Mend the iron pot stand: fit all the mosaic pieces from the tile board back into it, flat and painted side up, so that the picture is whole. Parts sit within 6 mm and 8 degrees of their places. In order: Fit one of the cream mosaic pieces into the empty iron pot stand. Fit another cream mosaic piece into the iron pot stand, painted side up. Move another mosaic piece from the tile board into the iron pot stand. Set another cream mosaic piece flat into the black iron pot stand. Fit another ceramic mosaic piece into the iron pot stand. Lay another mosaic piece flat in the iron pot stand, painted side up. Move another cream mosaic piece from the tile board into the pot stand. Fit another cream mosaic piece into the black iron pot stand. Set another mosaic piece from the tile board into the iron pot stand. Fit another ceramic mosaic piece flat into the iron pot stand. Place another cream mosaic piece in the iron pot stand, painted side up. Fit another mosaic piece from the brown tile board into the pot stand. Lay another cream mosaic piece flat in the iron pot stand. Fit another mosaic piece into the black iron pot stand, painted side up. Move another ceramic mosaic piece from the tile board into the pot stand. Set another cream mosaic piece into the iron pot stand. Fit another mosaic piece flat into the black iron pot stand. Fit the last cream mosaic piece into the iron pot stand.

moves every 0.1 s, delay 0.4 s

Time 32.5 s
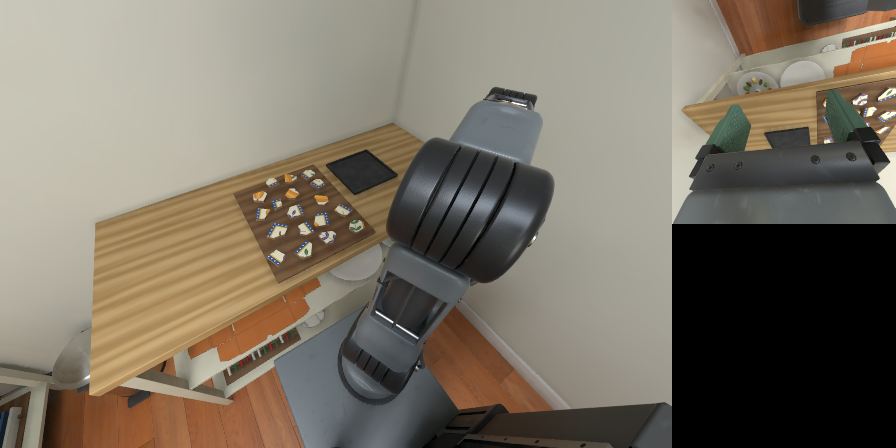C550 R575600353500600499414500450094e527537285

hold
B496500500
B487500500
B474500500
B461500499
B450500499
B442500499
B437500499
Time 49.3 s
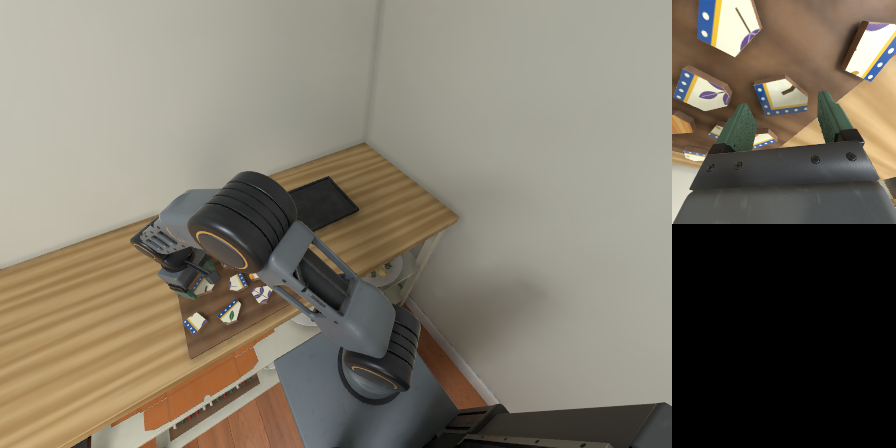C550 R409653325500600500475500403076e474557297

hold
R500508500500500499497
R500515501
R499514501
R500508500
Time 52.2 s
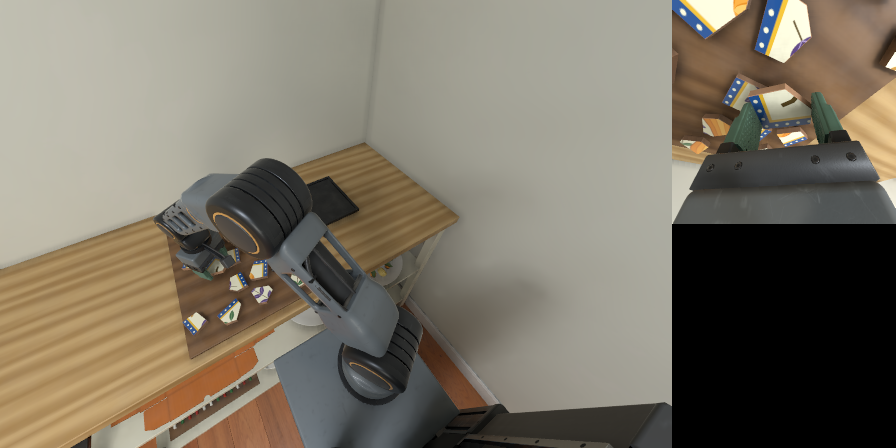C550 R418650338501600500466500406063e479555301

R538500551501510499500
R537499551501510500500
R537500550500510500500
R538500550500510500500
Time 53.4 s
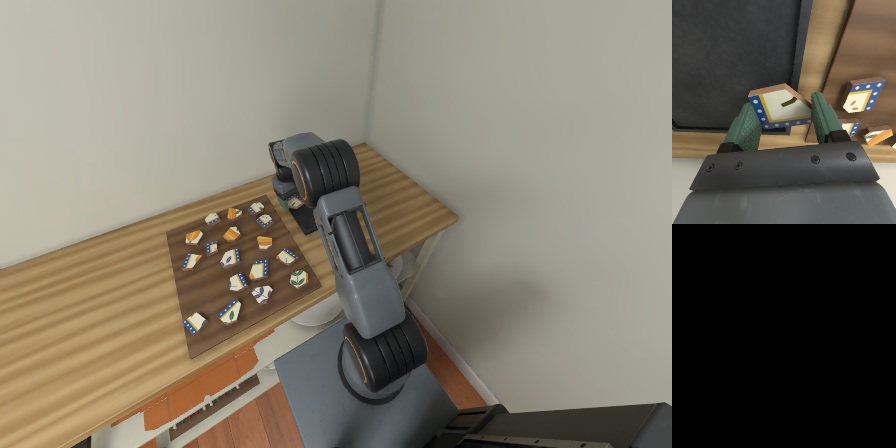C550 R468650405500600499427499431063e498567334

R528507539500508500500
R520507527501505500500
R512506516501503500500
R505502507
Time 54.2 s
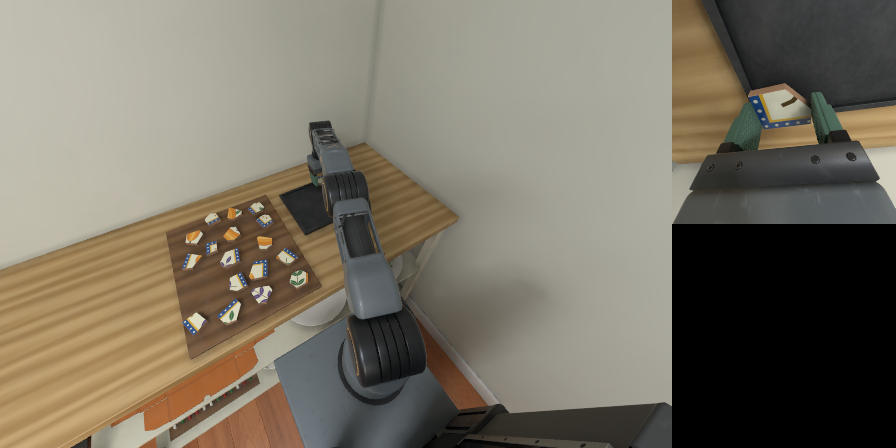C550 R489653434500600499415500447063e506595351

R501502499
R501504499
R501505500
R500504499
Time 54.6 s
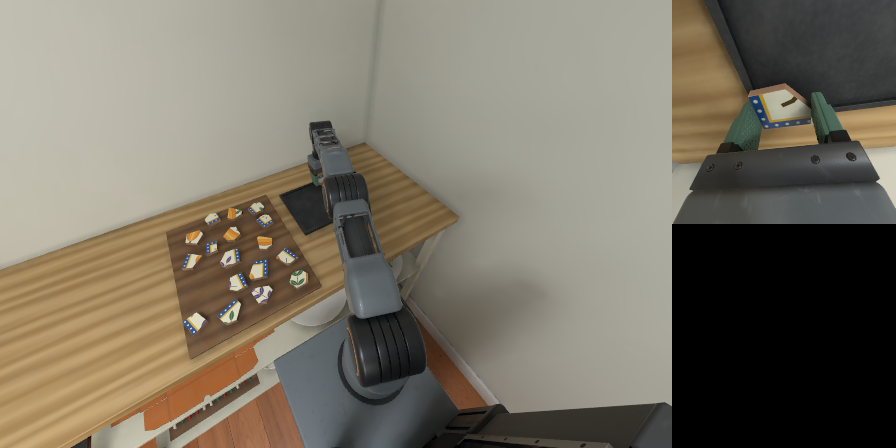C550 R489653434500600499415500447063e506596352

R499503499
R499504499
R500506500
R501506501
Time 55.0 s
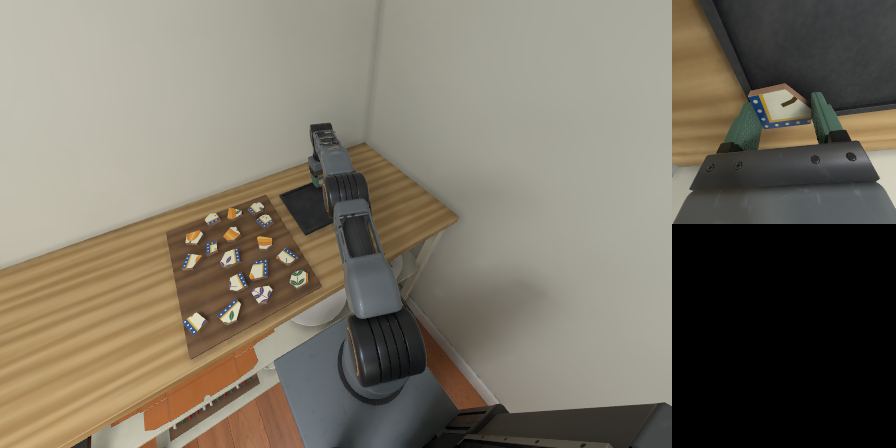C550 R490655434500600499415500448063e507596352

R501503502500500500510
R500501502500500500508
hold
R500500500
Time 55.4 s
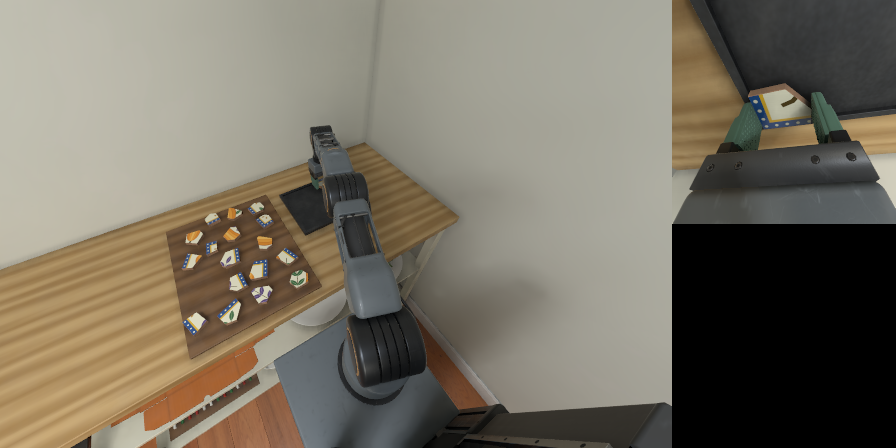C550 R490657434500600499415500448063e507596352

hold
hold
hold
hold
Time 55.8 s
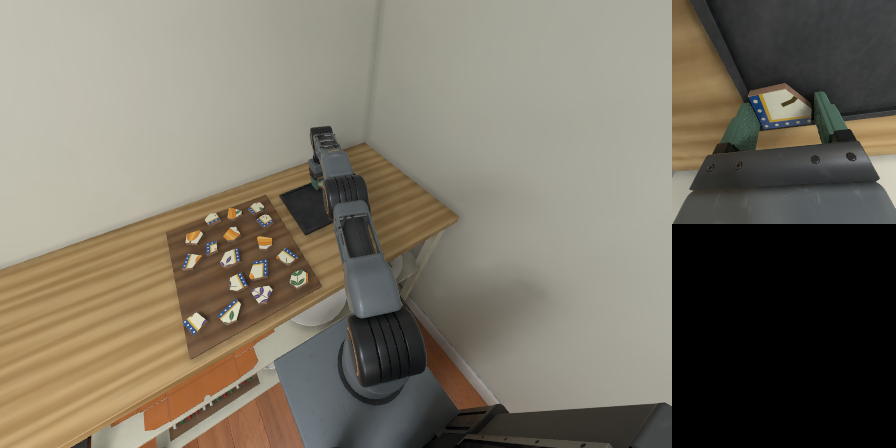C550 R490658434500600499415500448073e507598352

R500494500
R499488499
R495484494500501500500
R489485487
R479488474500501500500
R470493462500502500500
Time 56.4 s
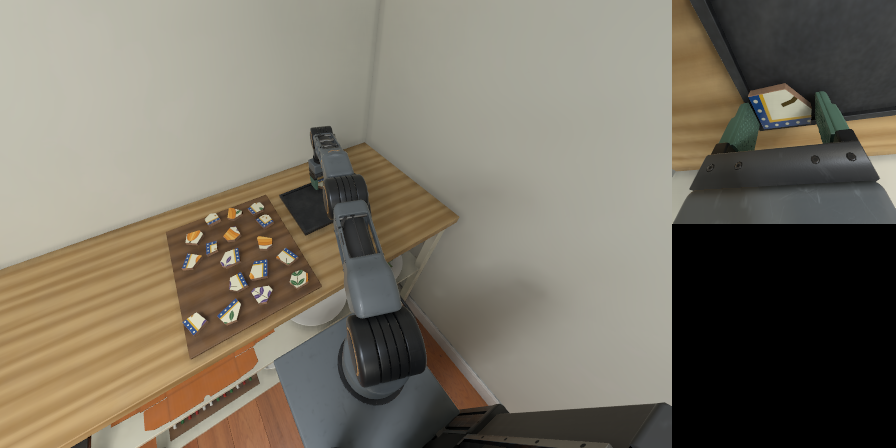C550 R490657434500600499415500448071e507598352

R463496454500503500500
R460499451500503500500
R460500449500503500500
R461500449499503500500
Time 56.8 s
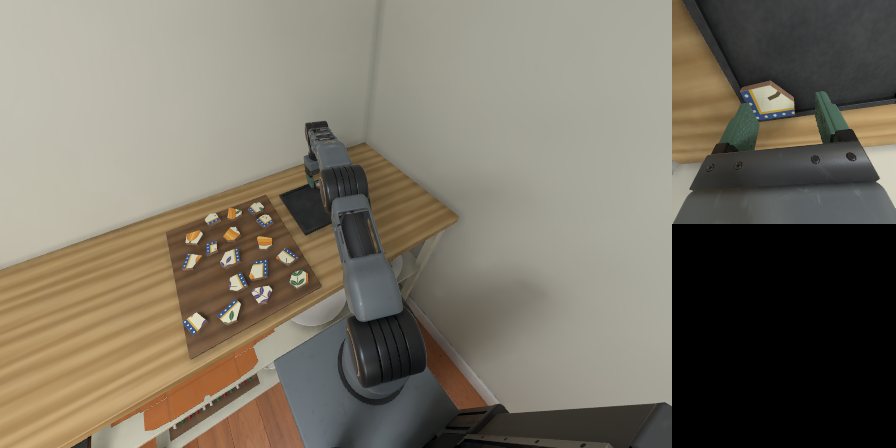C550 R483651426500600499414500449071e503580345

R461500450499503500500
R460501450499503500500
R460500450500503500500
R460500450500503500500
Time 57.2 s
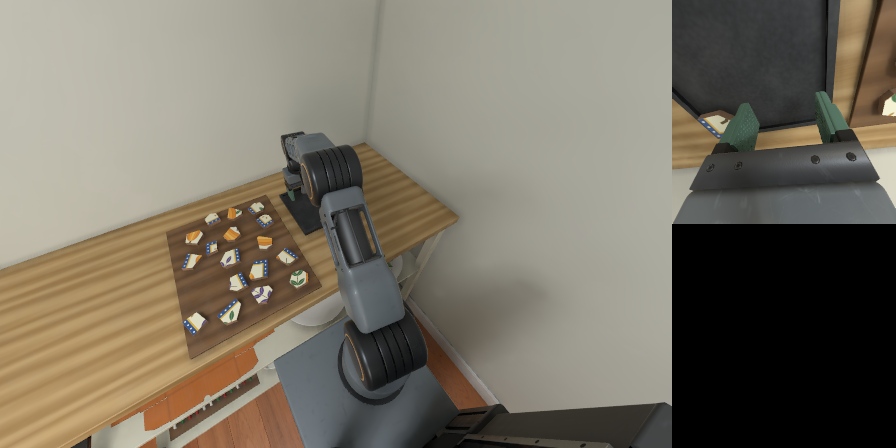C550 R469650408500600500412500452071e498568335

R460500450
R460500450499502500500
R461500450499503500500
R461501451499503501500
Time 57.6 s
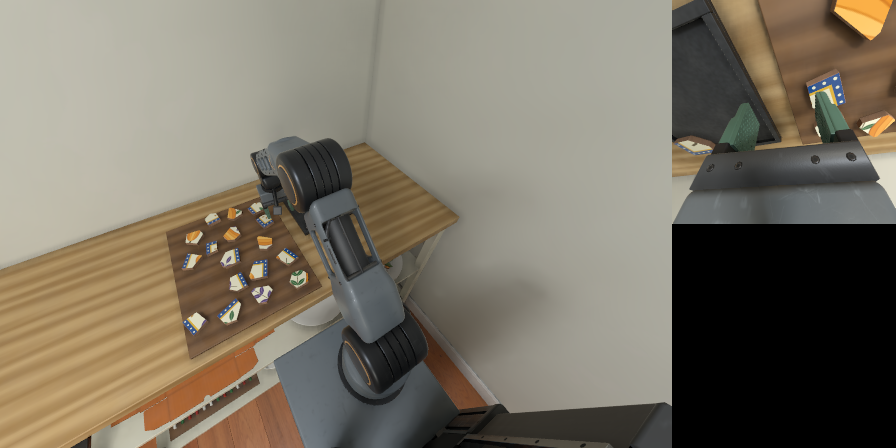C550 R452650387501600500410501456071e492560324

R464504455499503501500
R469505462
R479505473500501500500
R487503483500501500500
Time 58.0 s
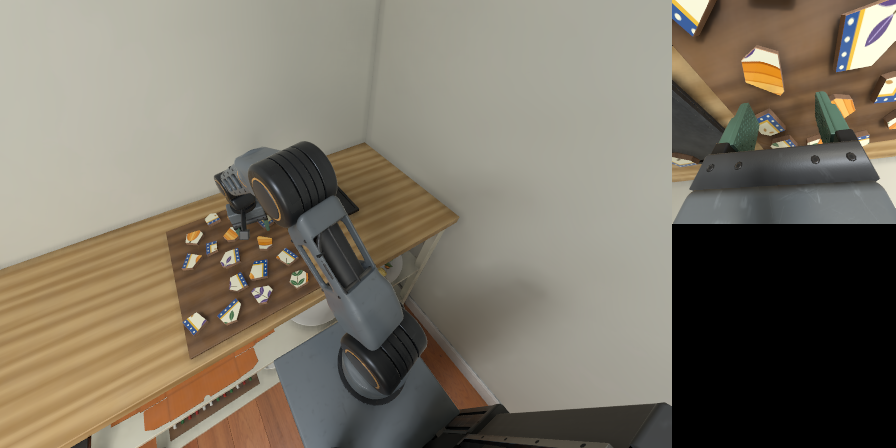C550 R435650365501600500408501460071e486556314

R494502492
hold
hold
hold
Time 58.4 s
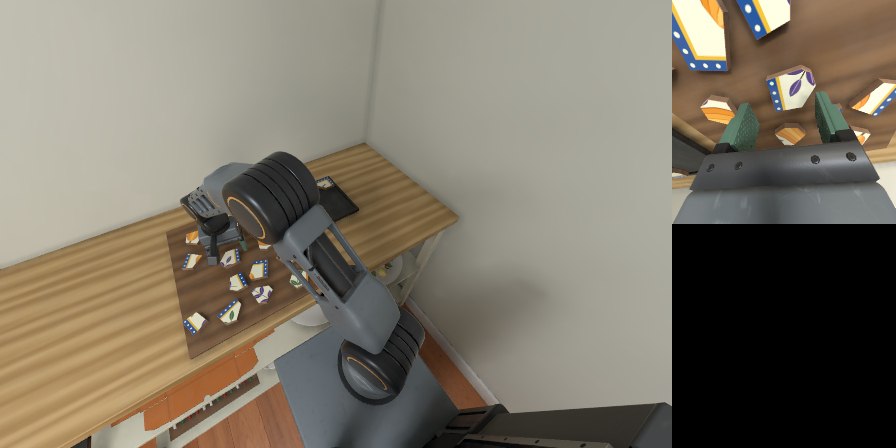C550 R423652349501600500407501463071e480557308

hold
R500509501500500500496
R500516500
R500516500
R500509500500500500496
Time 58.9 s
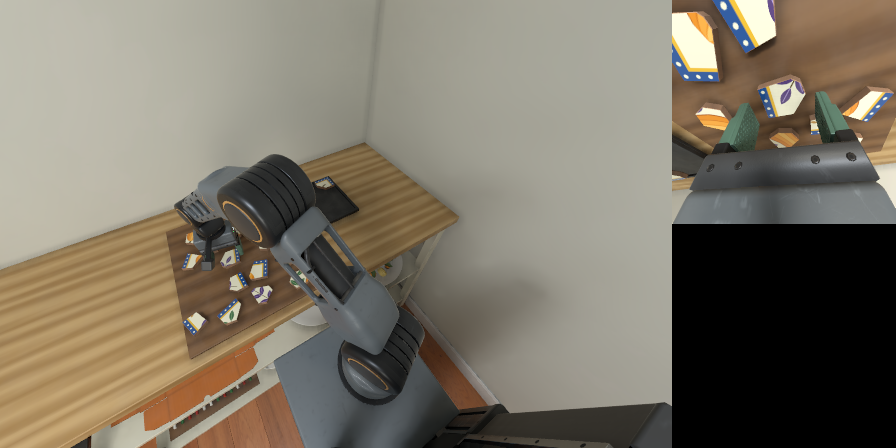C550 R421653347501600500407500463071e479557307

R500505500
R500502500500500500496
hold
R500500500500500500496
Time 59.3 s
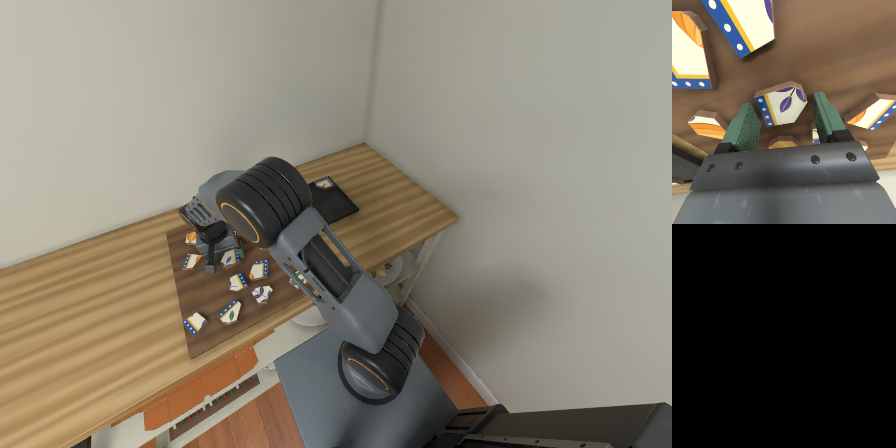C550 R421658347501600500407501463063e477559308

hold
R500500500500500500496
R500499500
R500494500
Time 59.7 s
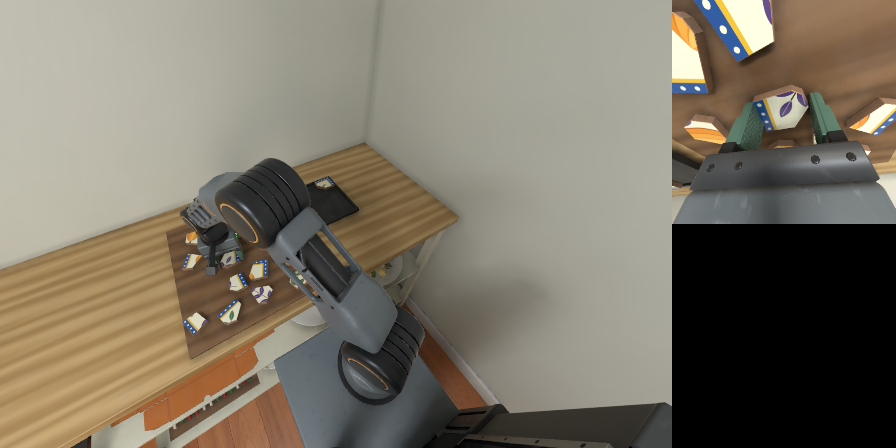C550 R421659347501600500407501463059e477559308

R501487501
R506482506
R513481512500499500500
R524485523500498500500
R534490533500498500500
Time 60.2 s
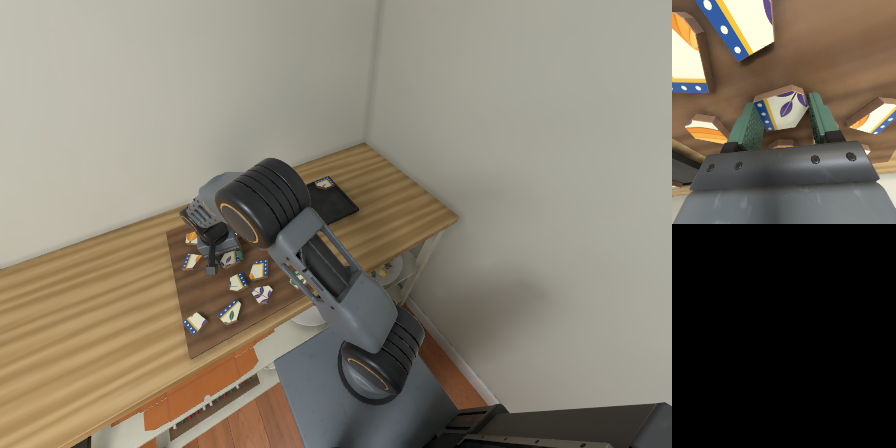C550 R421658347501600500407501463057e477559308

R541495540500498500500
R544499542500497500500
R545500543500497500500
R545500544500497500500
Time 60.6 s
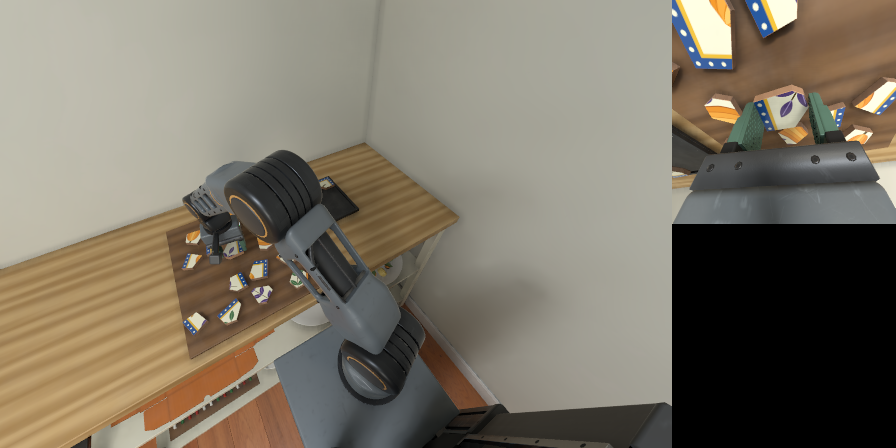C550 R428651354500600500408500461057e484555310

R545500543500497499500
R545500543501497499500
R545500543501498500500
R545499543500498500500
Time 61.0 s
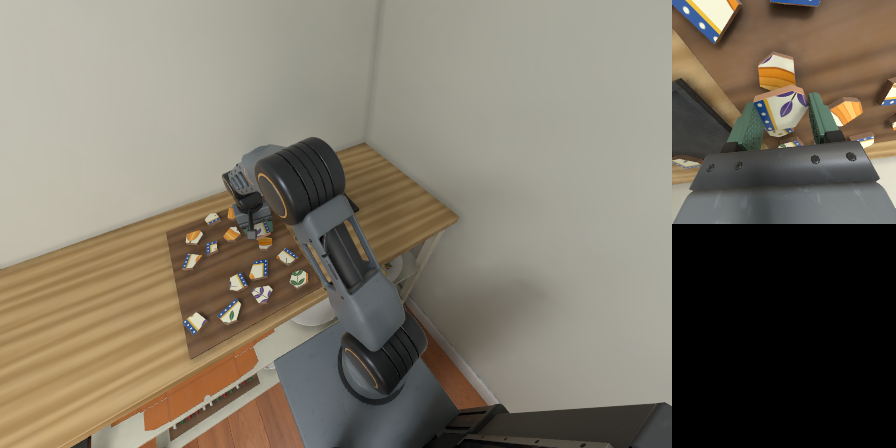C550 R447650372500600499409499458057e492555317

R545500543500497499500
R544500543501497499500
R544501543501497500500
R544502542500497500500
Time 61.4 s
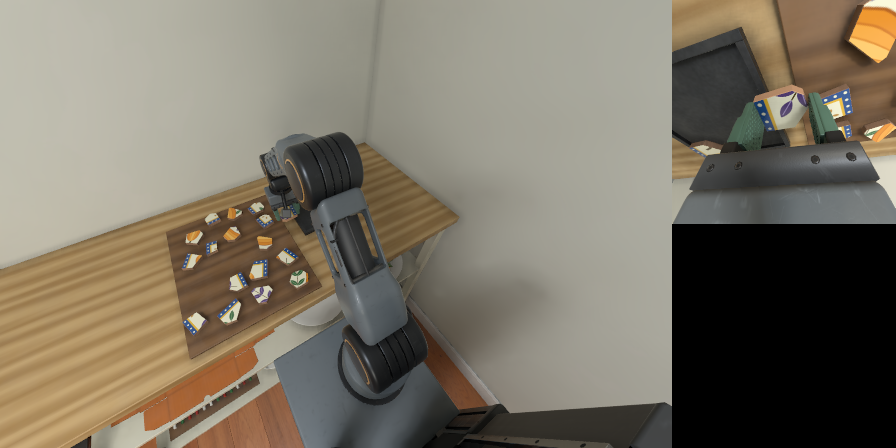C550 R463650388500600499411500455057e497557324

R540505538500498500500
R534507533501498500500
R524507523
R514505514
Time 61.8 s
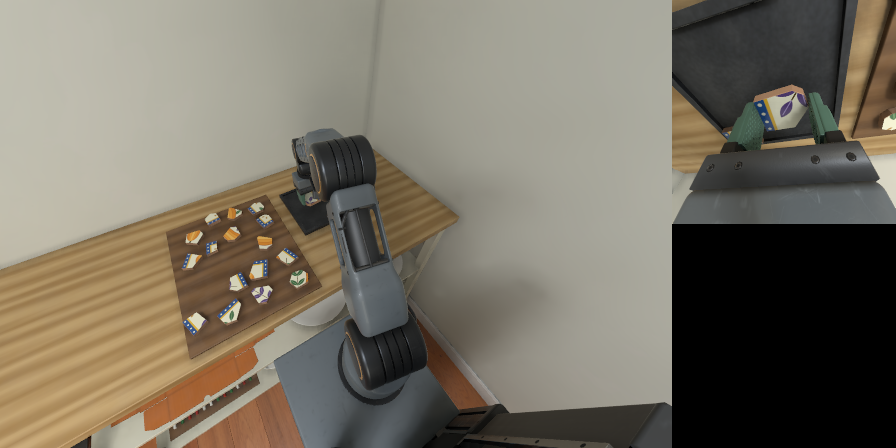C550 R482650406500600499413500451057e505564334

R505503506
R502501502
hold
hold
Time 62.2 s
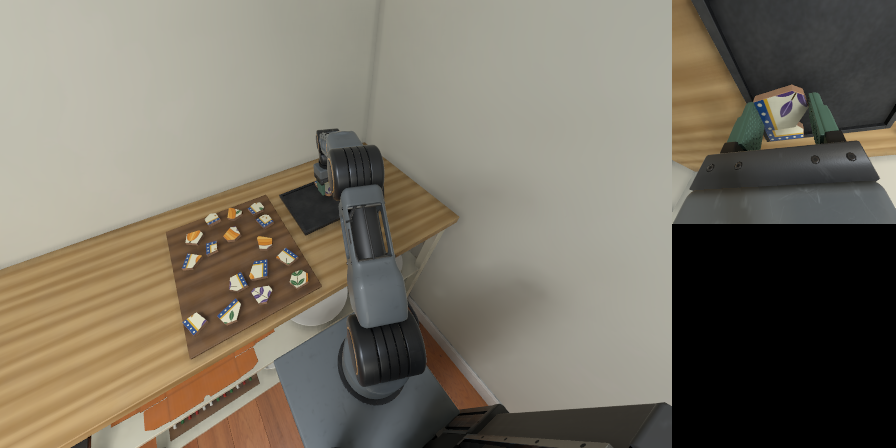C550 R497653420500600499414499448057e510573342

R499504499500499500500
R499508499
R499507500
R499503500
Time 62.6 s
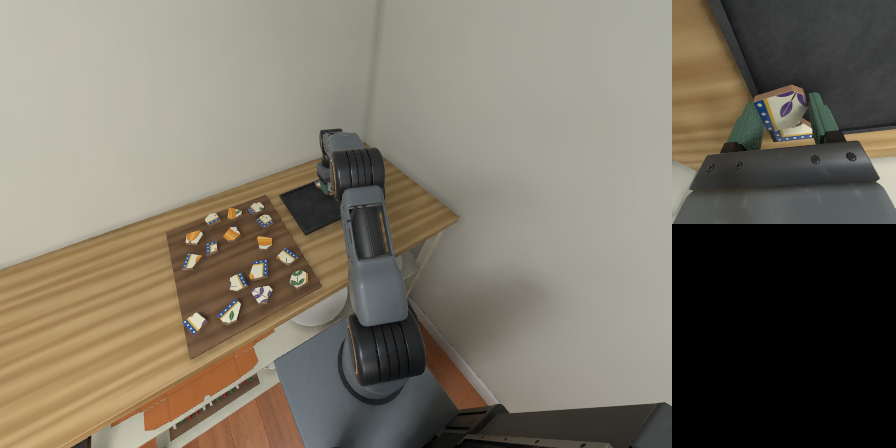C550 R498653422500600500414500448057e511574343

R499503500
R499506500
R500506501
R501503502500500500510
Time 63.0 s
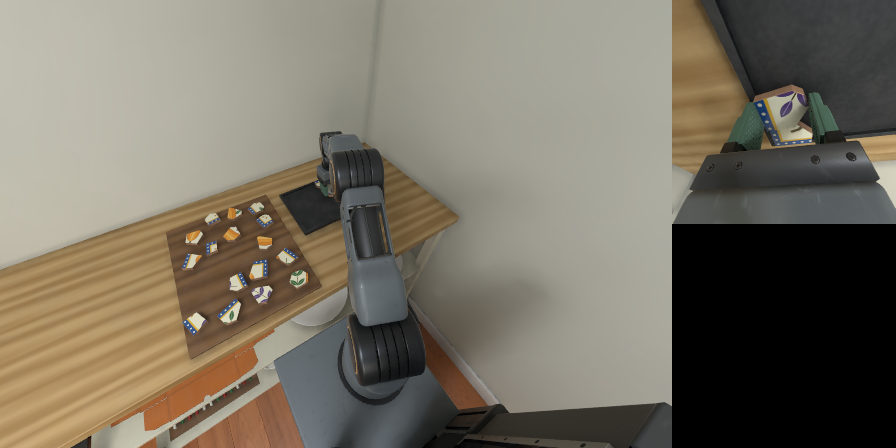C550 R498656421500600500415500447057e511575344

R501501501500500500508
R501500500
hold
hold
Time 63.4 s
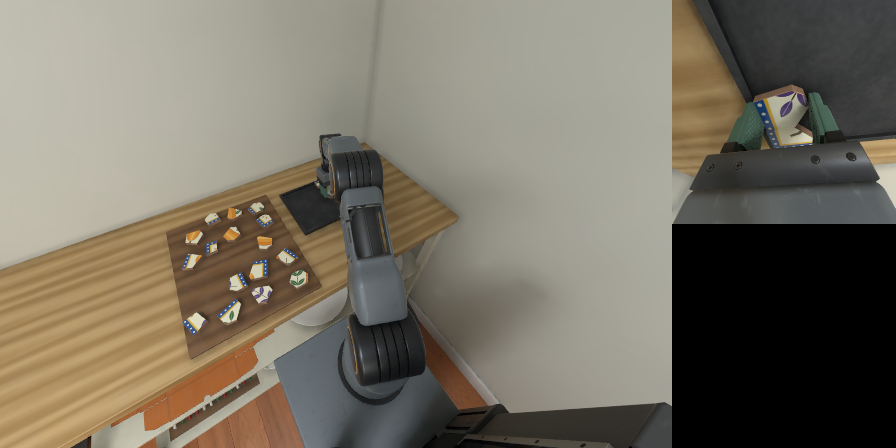C550 R498658421500600500415500447057e511576344

hold
hold
hold
R500494500
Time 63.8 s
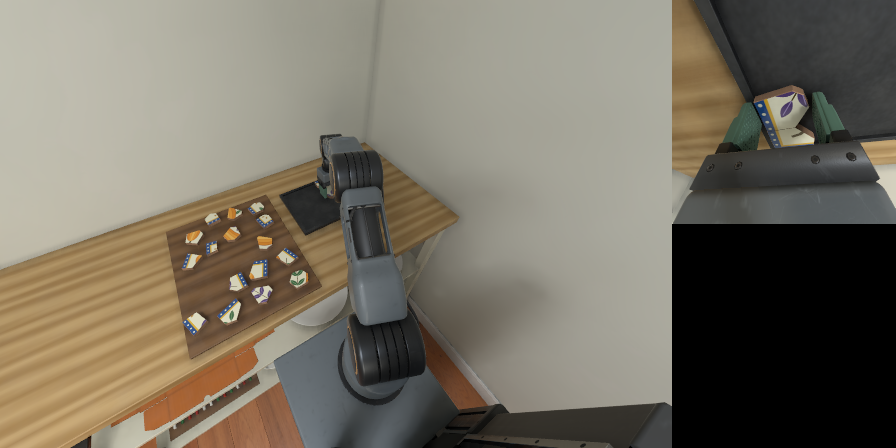C550 R498658422500600500415500447065e511577345

R499488499500499500500
R496485494500497500500
R490486486500494500500
R480488473500489500500
R471492460500484500500
R467496452500480500500
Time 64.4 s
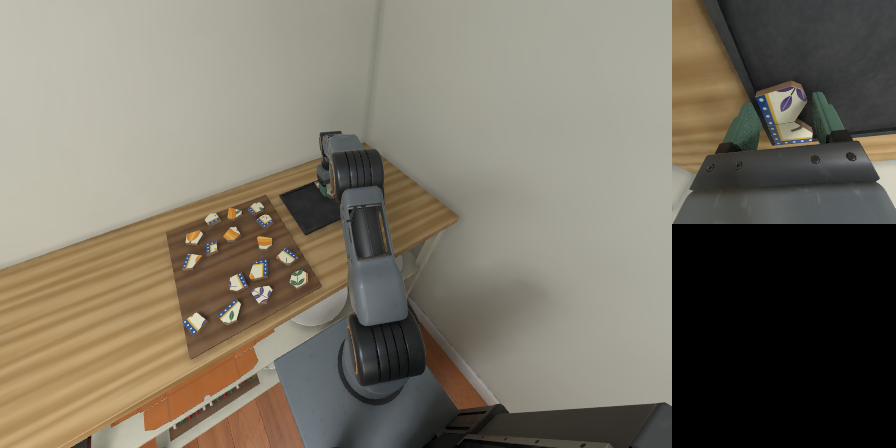C550 R498655421500600500415500447065e511575344

R465499449499479500500
R464500448499479500500
R463500447500478500500
R464500447500478500500
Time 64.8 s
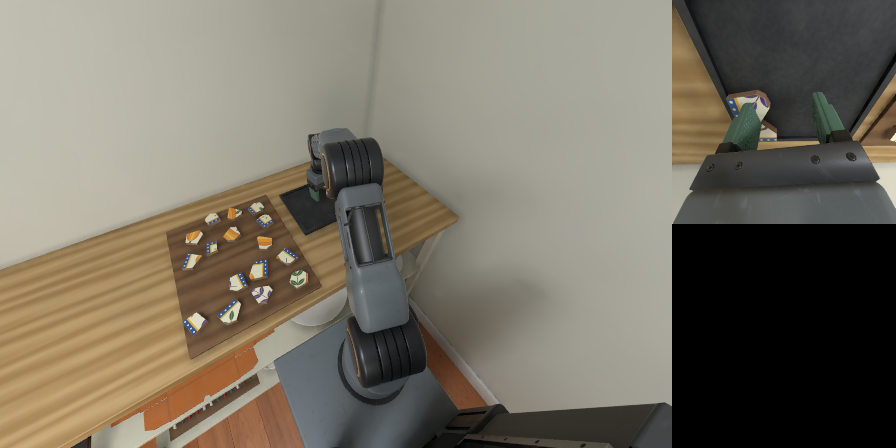C550 R487650406500600500430500429065e507562333

R464500448499479500500
R463500448499479500500
R463500448500478500500
R463500447500478500500
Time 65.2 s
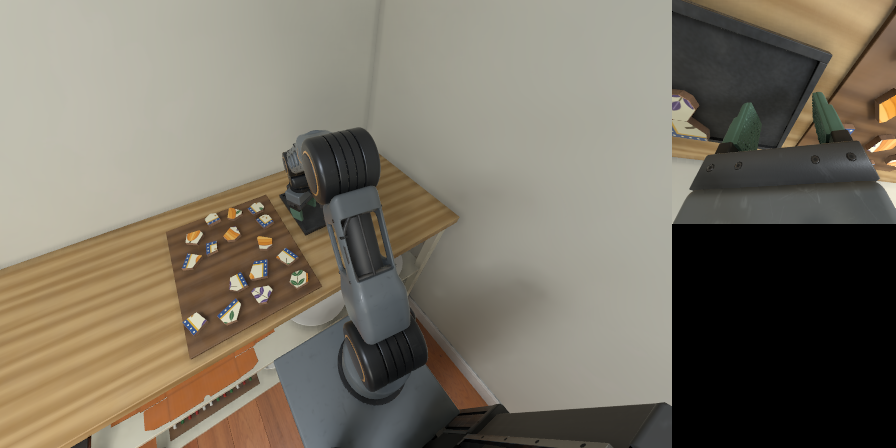C550 R473650386500600500452500412065e503555323

R463500448499478500500
R463500448499479500500
R463500448499479500500
R463500448499478501500
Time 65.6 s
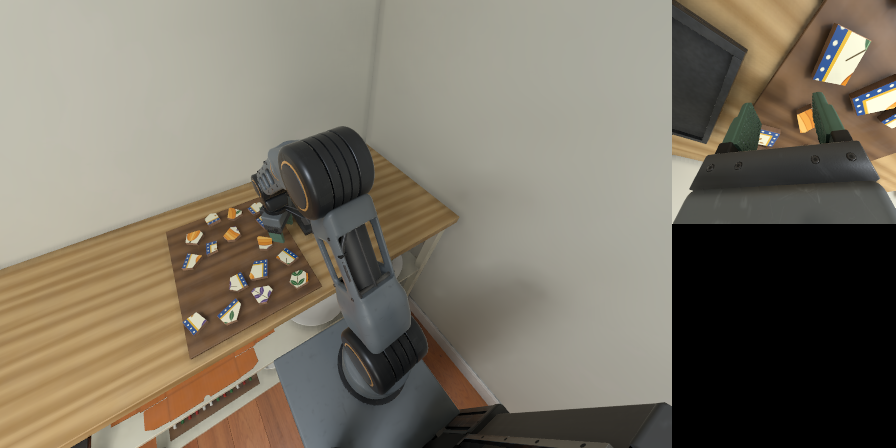C550 R458650364501600500482501402065e498549312

R463500448499478501500
R463500447500479500500
R462500447500479500500
R462500447499478500500
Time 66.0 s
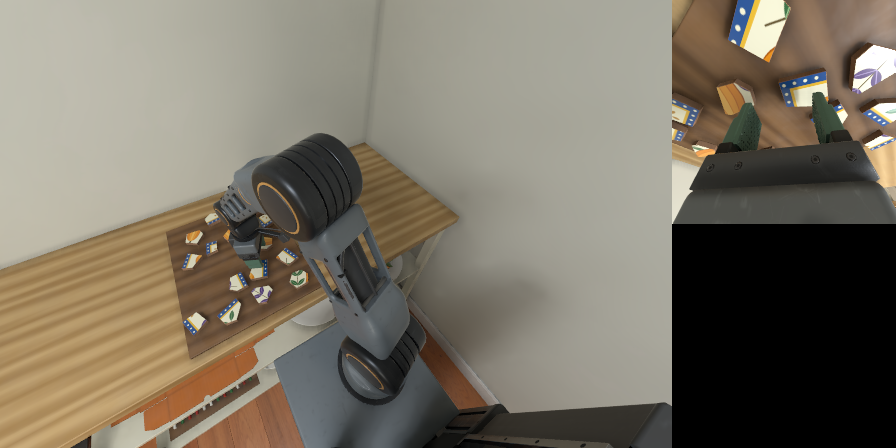C550 R443650342501600500513500401065e494547302

R463501449499479500500
R466503453499481500500
R471505459500483501500
R479505471500488501500
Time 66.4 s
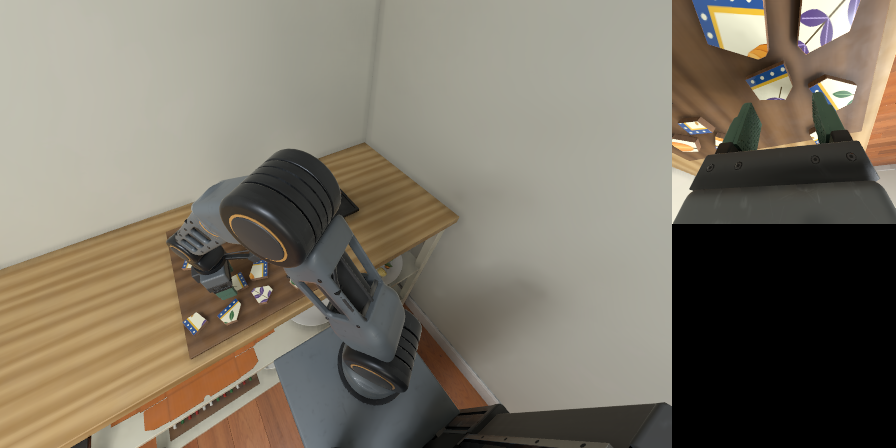C550 R428650320501600500544500410065e488547294

R487504482499493500500
R493502492499497500500
hold
hold
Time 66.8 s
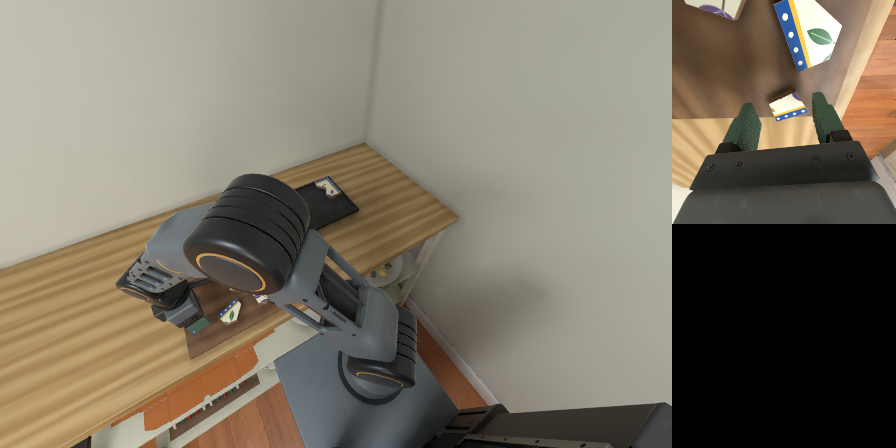C550 R415652301501600501566500425065e480550287

hold
hold
R500508501500500500497
R500515501
R500515501
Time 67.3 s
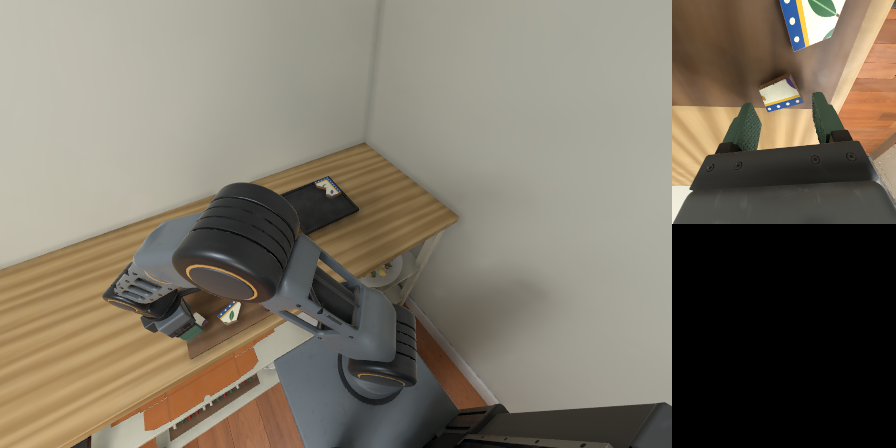C550 R412653298501600500569499428065e478551285

R500509500
R501504500500500500496
R500502500
R500501500500500500496
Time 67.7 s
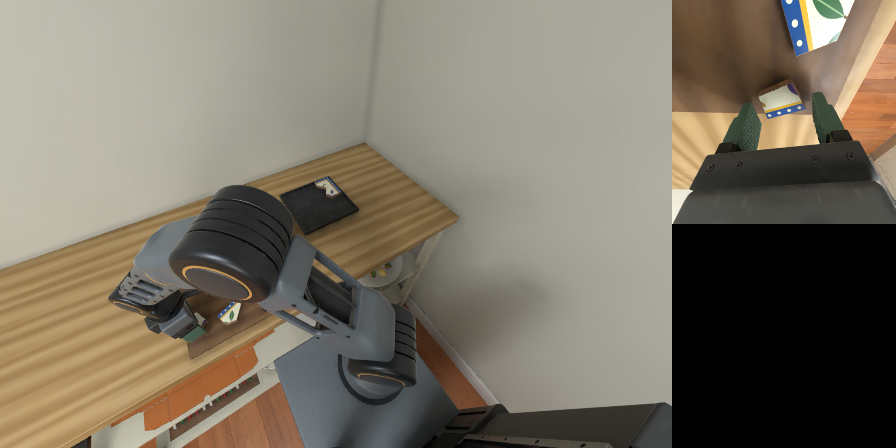C550 R412657298501600500569499428065e476552286

hold
R500500500500500500496
hold
R500499500500500500496
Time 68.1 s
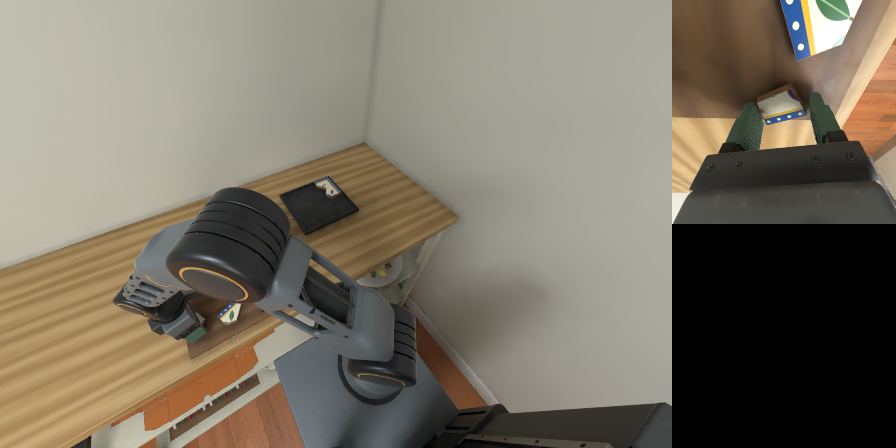C550 R412658298501600500569499428055e475553286

R500494500
R501487501
R505482506500504500500
R510481512500511500500
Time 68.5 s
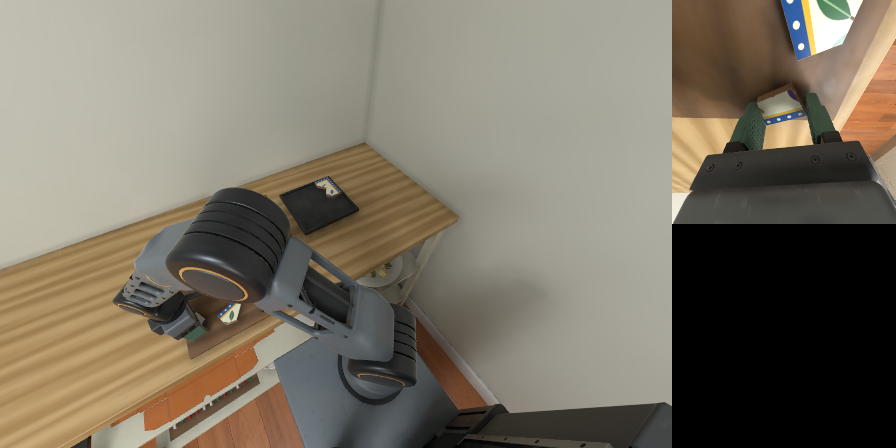C550 R412658298501600500569499428052e475553286

R520485524500521500500
R528490535500530500500
R534495542500535500500
R536498544500538500500
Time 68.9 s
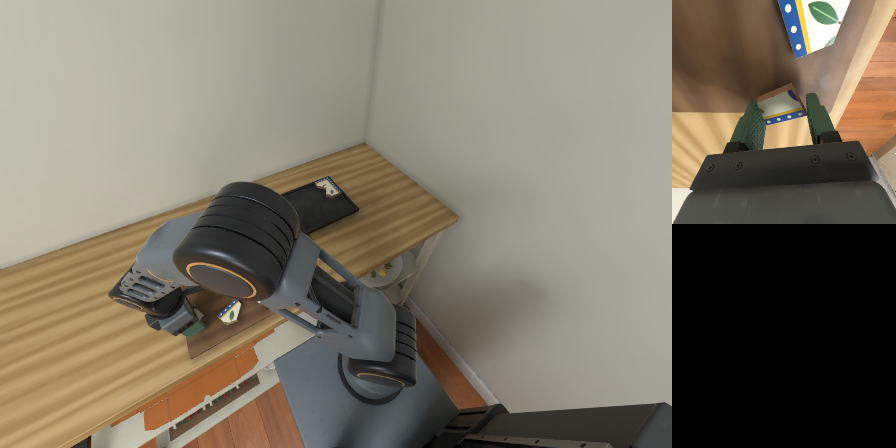C550 R414653300501600500566499425052e478551286

R537500545501539500500
R537500545501539499500
R537500545500539499500
R537500546500539500500
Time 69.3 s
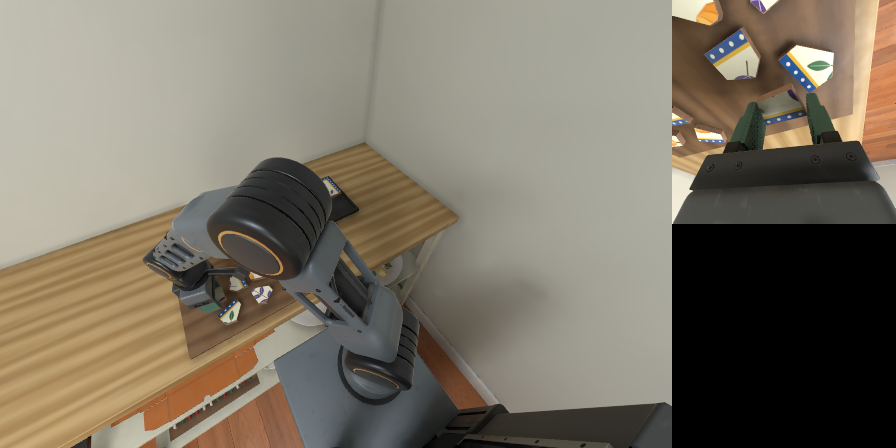C550 R426649314500600499527499404052e486547290

R537500546500539500500
R537500545501539499500
R537501546501540499500
R537500546500540500500
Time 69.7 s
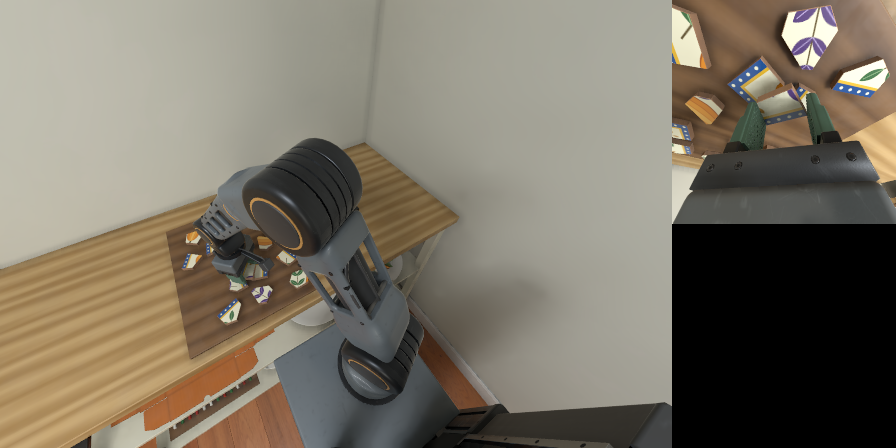C550 R443649336500600499463499407052e495545297

R537500546500539500500
R538500546501539499500
R537500546501539499500
R537500546500539500500
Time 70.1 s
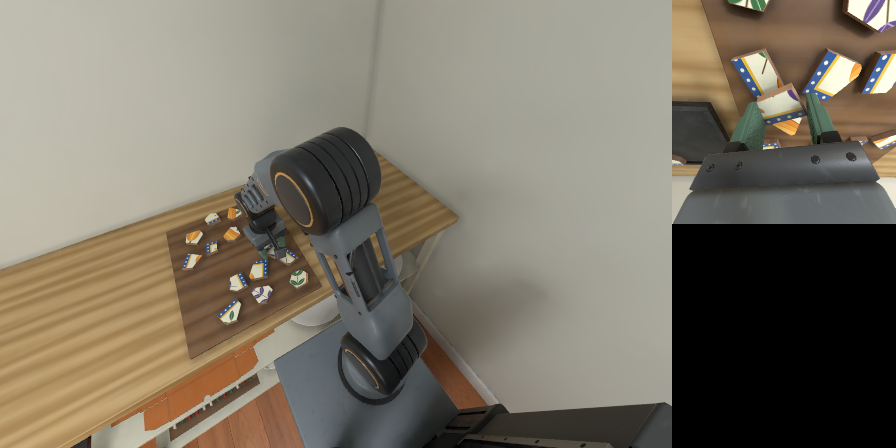C550 R457649352500600499423500437052e499545303

R537500545500539500500
R537500545500539499500
R537500545501539499500
R537501546501539500500
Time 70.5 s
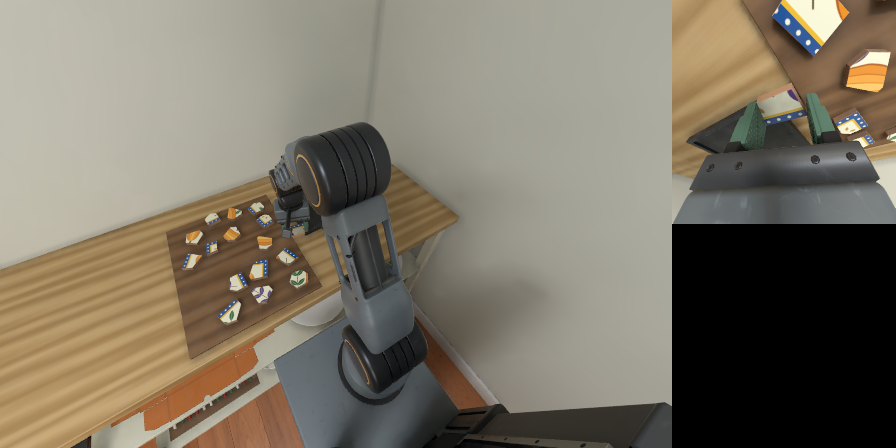C550 R472649371500600499401500489052e503547311

R537501545500539500500
R536502544500538500500
R533505541500535500500
R528507535501530499500
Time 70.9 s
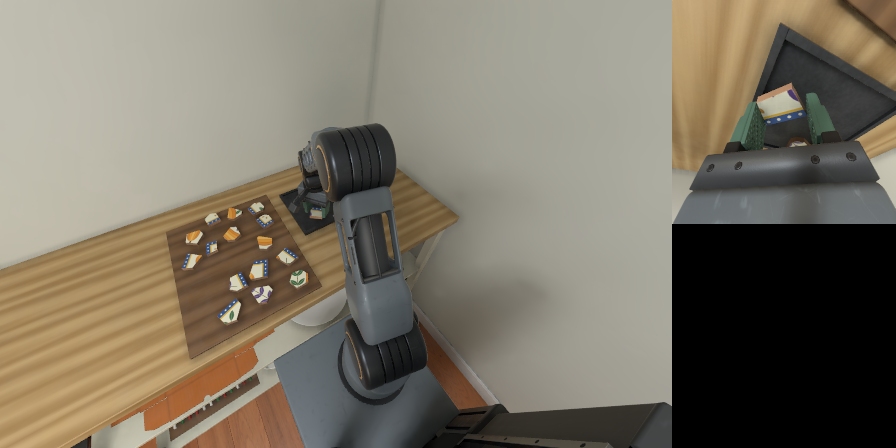C550 R490649392500600499414500551052e509554324

R520507525501522499500
R512506515501513500500
R505503507500506500500
hold
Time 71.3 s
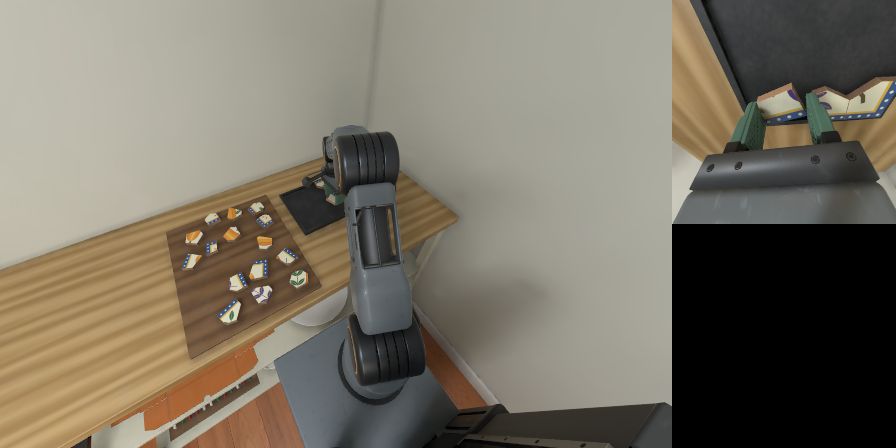C550 R503651408499600499446501584052e513561333

hold
hold
R500504500501499500500
R500508500
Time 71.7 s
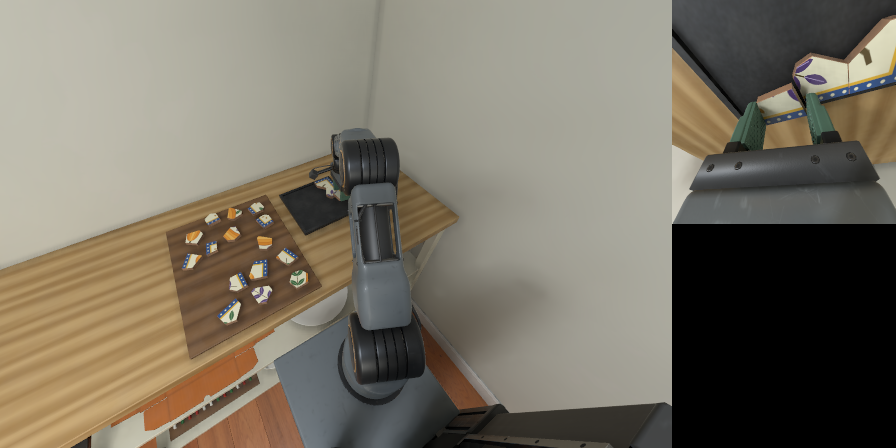C550 R507653413500600499462501593052e515566338

R499507500
R499504499
R499503499
R500504500
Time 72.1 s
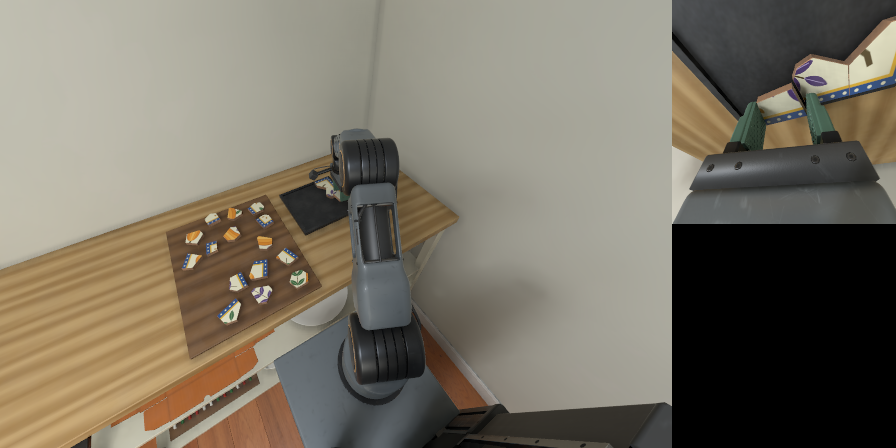C550 R507654413500600500461500592052e515566338

R500503501
R501501502501500500510
R501500502501500500508
hold
